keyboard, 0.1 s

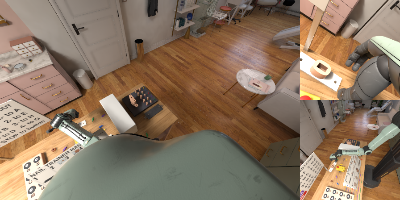R -599 818 332, 1 100 0, -53 1 85, 56, tips 20 18 149, 31 94 150, 8 94 150, -13 48 80. Base. Head -38 57. Camera 1794, 0 84 55, 100 0 0

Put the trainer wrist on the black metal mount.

> a15 f9 s3 x1
